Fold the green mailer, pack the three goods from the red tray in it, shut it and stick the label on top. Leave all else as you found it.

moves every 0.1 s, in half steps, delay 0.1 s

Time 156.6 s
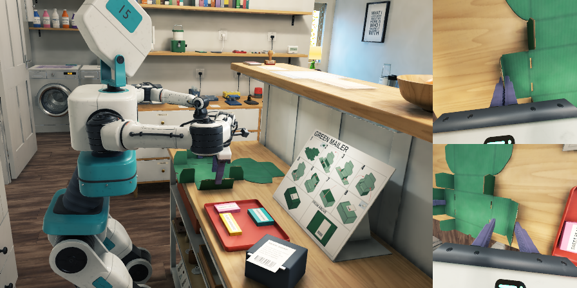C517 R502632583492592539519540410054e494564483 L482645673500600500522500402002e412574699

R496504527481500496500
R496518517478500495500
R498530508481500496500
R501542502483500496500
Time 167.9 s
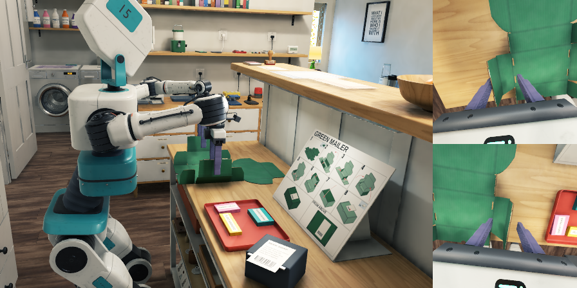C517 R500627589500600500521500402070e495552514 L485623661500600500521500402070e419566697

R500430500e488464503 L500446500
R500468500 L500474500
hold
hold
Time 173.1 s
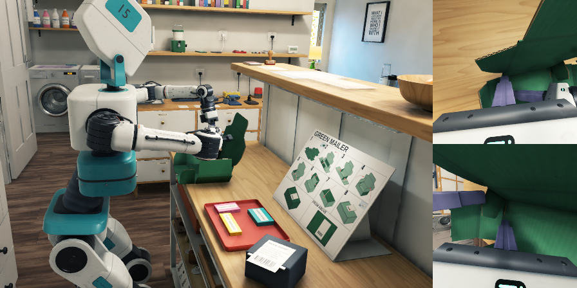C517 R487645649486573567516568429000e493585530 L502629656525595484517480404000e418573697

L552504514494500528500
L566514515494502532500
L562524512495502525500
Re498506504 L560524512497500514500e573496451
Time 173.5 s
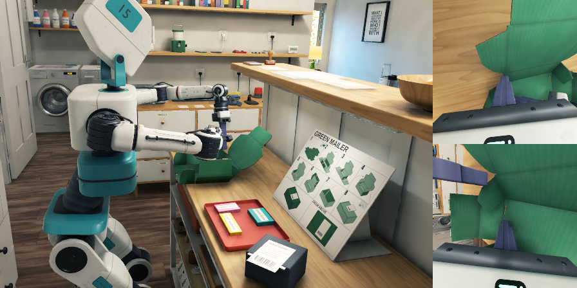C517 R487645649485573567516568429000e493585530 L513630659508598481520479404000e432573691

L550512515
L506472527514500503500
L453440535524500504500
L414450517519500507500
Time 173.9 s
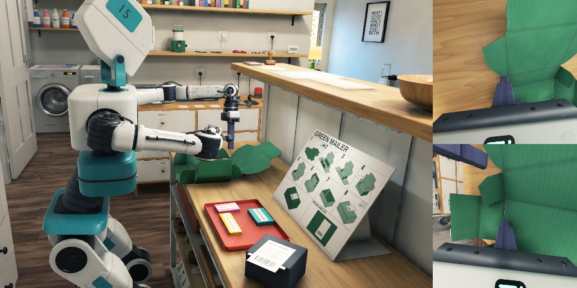C517 R487645649485573567516568429000e493585530 L517627663503599486521485403000e443570684

L392482495509500511500
L386500481502500511500
L382504476498500511500
L381506474498500511500
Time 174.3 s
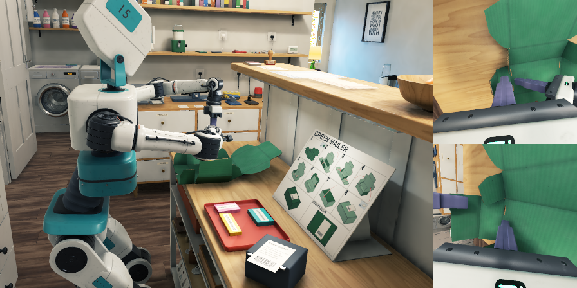C517 R487645649485573567516568429000e493585530 L494623662498600493522493403000e428568693

L380506472498500511500
L380506472496500512500e426502521
L382510471491500513500e427502516
L392522465484498512500e420506513
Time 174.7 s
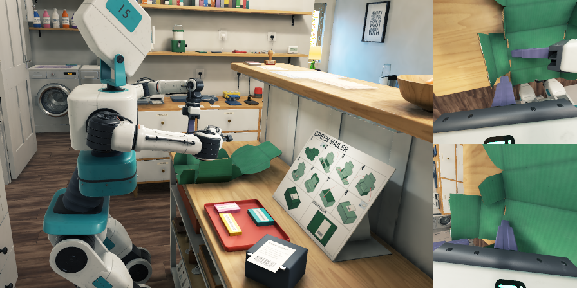C517 R487645649486573567516568429000e493585530 L467624656491599491522494403000e412569699

L407538458476496511500
L433558455477496512500
L460570457483498514500
L483548473
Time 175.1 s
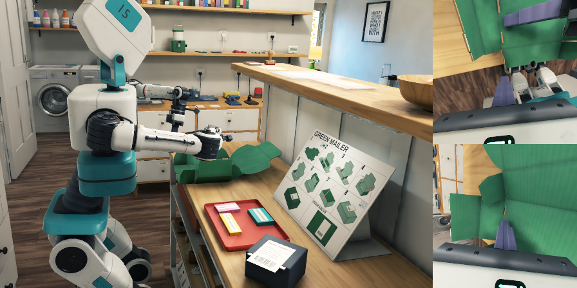C517 R487645649486573567516568429000e493585530 L449634647484596477525482405000e396571701

L496516490497500502500
hold
hold
L511502502500500496500
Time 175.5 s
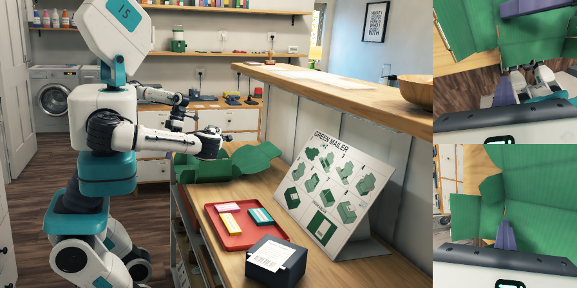C517 R487645649486573567516568429000e493585530 L448638644482595475526480405000e396572701

L521504503501500490500
L522504505
L518502505501500497500
L517492504501500497500
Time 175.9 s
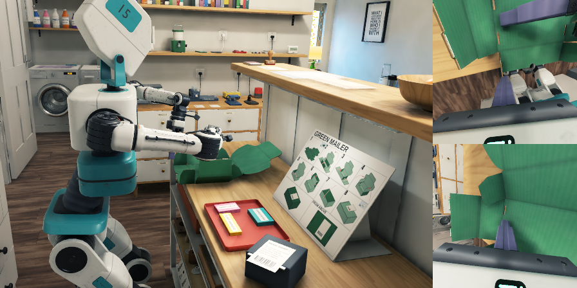C517 R487645649486573567516568429000e493585530 L451638645486596475525479405000e397572701

L521480503501498494500
L529474505501498494500
L535474506502500492500
L540476507501500490500
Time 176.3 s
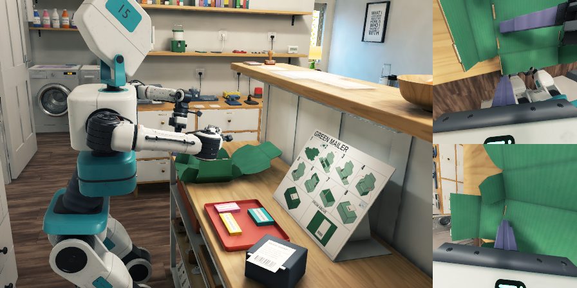C517 R488645649486573567516568429000e493585530 L455634646488596476525480405000e399572701

L544478510501500490500
L549486509502500492500
L550494508504500491500
L549502509502500489500
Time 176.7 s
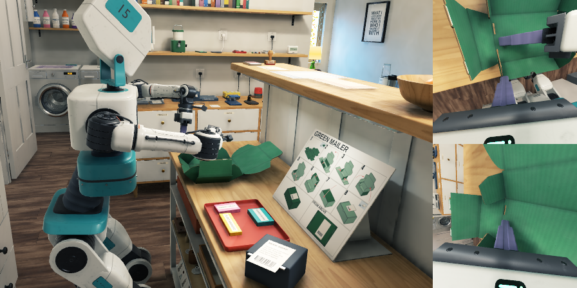C517 R488645649486573567516568429000e493585530 L463629647493597477523479405000e403571700

L544508510502498492500
L539514509501498494500e514498500
R498512494 L531518508501500494500e512498500
R503476479 L521518508e507502500
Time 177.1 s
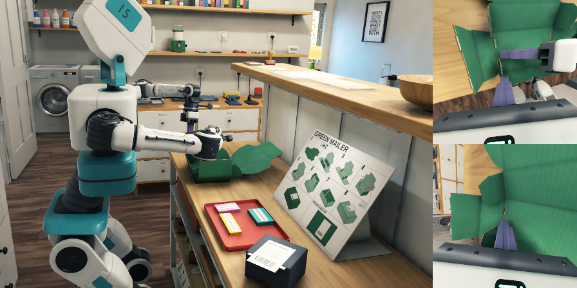C517 R488645649486573567516568429000e493585530 L472629648499598478523479405000e408571700

R507438460494500502500 L512516504e507504500
R518422453487500499500 L504514502e501502502
R522436448475498495500
R528440440468498494500 L497510502500500500500
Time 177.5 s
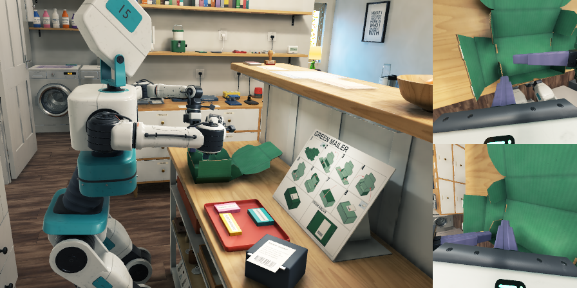C517 R490633640487578561517563424000e495577525 L475630649500598478522479405000e409571700

R536440427465500494500e498420494
R546450420464500492500
R555464420462500493500
R566484422462500493500
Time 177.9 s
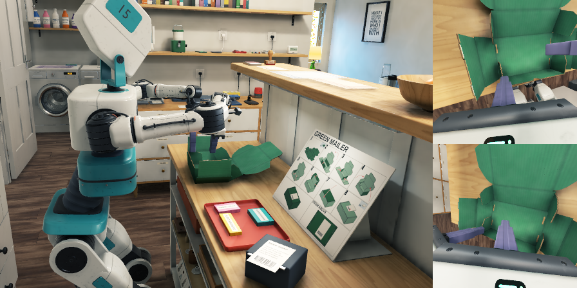C517 R499621625492591540520541411000e495561523 L475630649501598478522479405000e409571700

R572500423461500491500
R574510422461500491500
R569508430464500492500e487484525
R543504456478500495500e491486520
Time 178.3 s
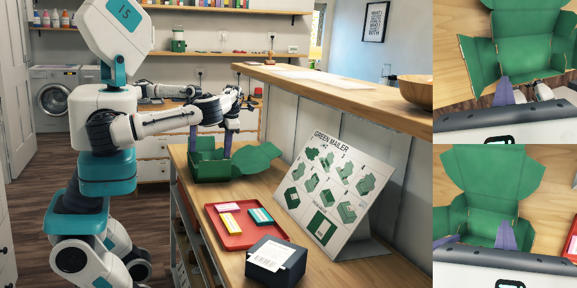C517 R514621608497599513521514403000e493556527 L475630649501598478522479405000e409571700

R515500486
hold
hold
hold
hold
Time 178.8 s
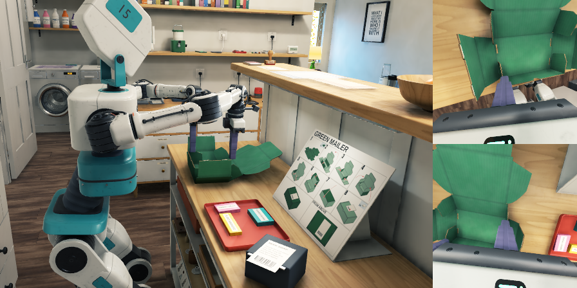C517 R518621604498600507521507403000e492554529 L475630649501598478522479405000e409571700

R501502502
R501504502
R501504502
hold
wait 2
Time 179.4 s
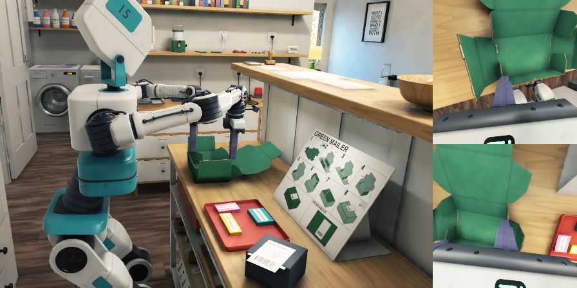C517 R518621604498600507521507403000e492555529 L475630649501598478522479405000e409571700

R499516498500502500500
R498532497500504500500
R499530498
R499520498
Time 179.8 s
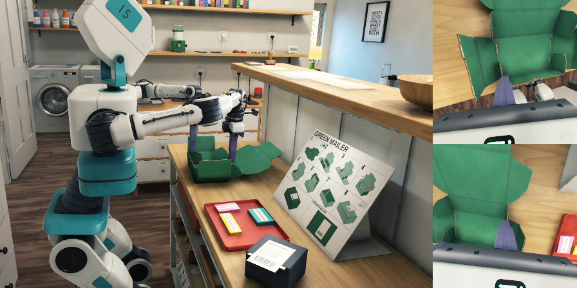C517 R517625603498600507520507402000e493556528 L475630649501598478522479405000e408571700

R492510498 L497510499
R482504497
R471506495
R463508495
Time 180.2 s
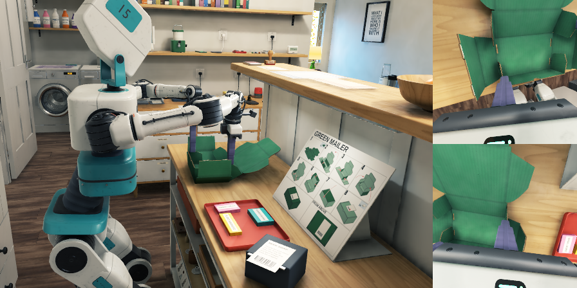C517 R515626603499600507520507402000e494557527 L475630649501598479522479405000e409571700

R461512494
R461518494
R462522493
R466524491e502498489
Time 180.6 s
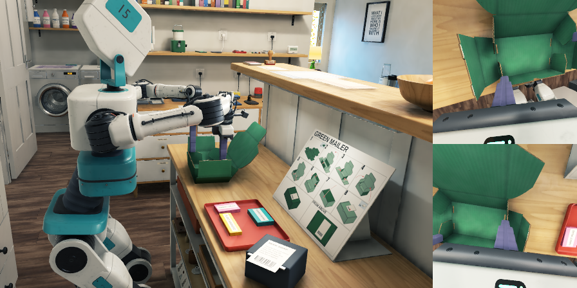C517 R507627602499600507520507402000e494556523 L475630649501598479522479405000e409571700

R470526493498500501500
R475528495499500498500
R478528495501500497500
R483526496501500497500
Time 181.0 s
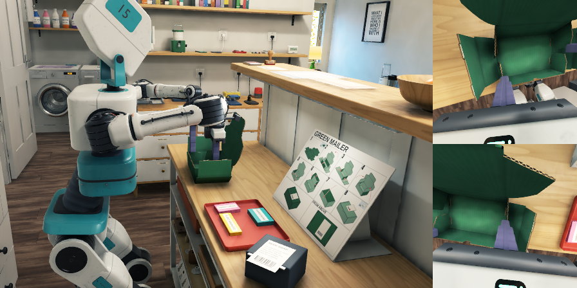C517 R500631600501600507520507402000e495555521 L475630649501598479522479405000e409571700

R491524496502500499500
R496522498503500501500
hold
R497518499
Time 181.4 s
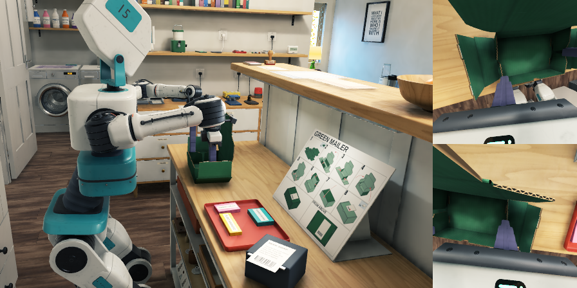C517 R498633600502600509520509402000e495556519 L475630649501598479522479405000e409571700

hold
hold
R498518501 L497494499499500503540
R498518504 L492480503500500500540
L468474516499500491540
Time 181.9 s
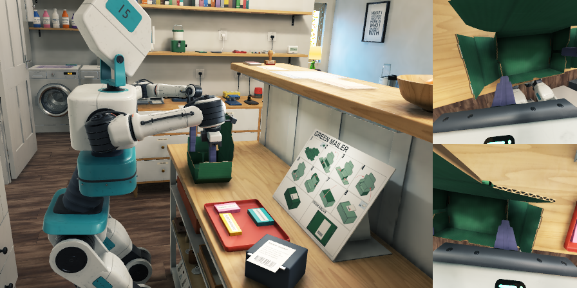C517 R498633600502600509520508402000e495556519 L474629649500598479522479405000e409571700

R499518503 L441478533498500482540
R499518503500500500500 L436492553495500482540
L450504567490500485540
L464514578488500489524
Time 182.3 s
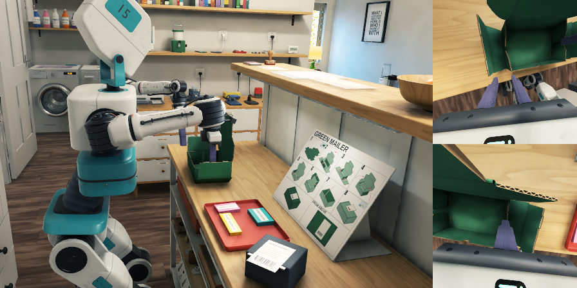C517 R498633601503600509520509402000e495556520 L463625658512596476519474405048e388570701

L476522582487498491500
L500524578487498491500
L525524569491498494500
L556520547496498498500
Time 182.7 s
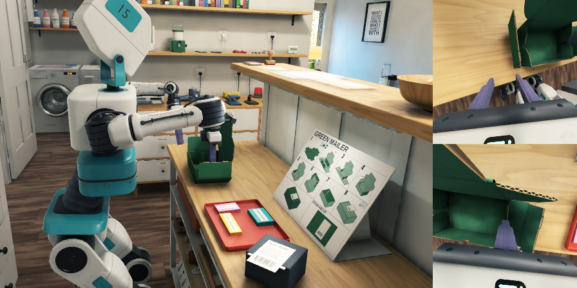C517 R498633601503600509520509402000e495556520 L460630675520592467518463409062e371570698

L583518523
L594514513
L589512512
L556508507
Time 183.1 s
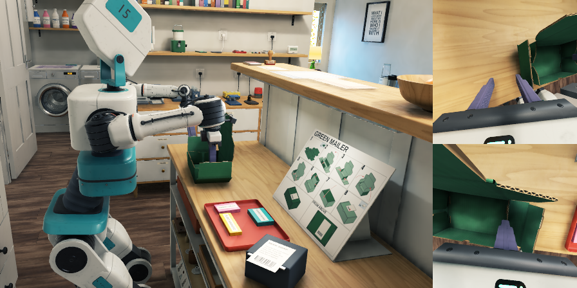C517 R498633601502600509520509402000e495556520 L477633681520592466518462409062e386571701

L522504500
hold
hold
hold
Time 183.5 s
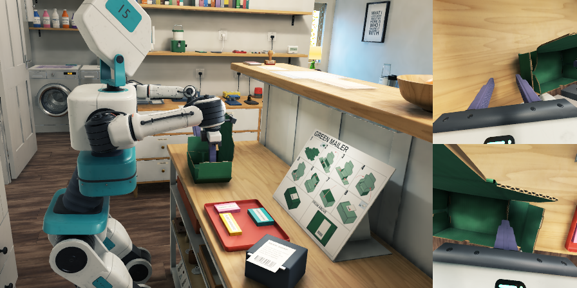C517 R498633601502600509520509402000e495556520 L482634681521592466518463409062e393572701

L504506495493500497500
L505510490486500497500
L504510488483500496500
Re501506502 L505510485483500496500e497520499
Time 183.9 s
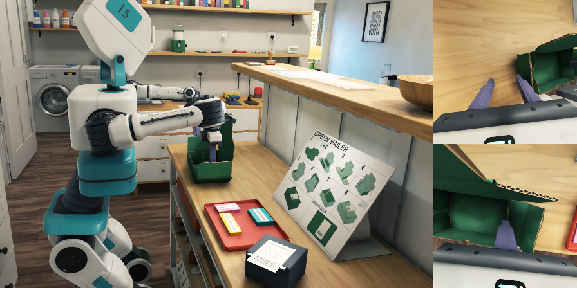C517 R498633601502600509520509402000e495556520 L482635679522589460518456412062e392572701

L505506485486502497500e502534496
L506506487489502498500e502540496
L505506492490500499500e501546494
L502506492490500499500e498544494
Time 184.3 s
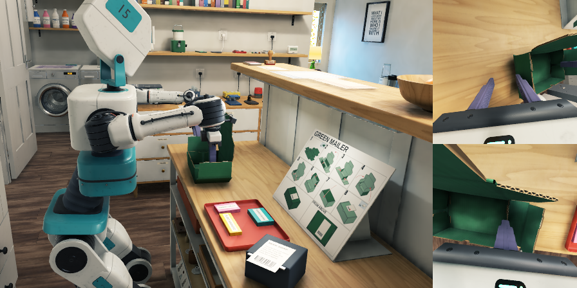C517 R498633601502600510520509402000e495556520 L483636676524584452516448416062e392578701

L504504491489500498500e502548492
L505504492491500496500e501550490
L502506489488496496500e495546489
L506502472480494494500e489548486
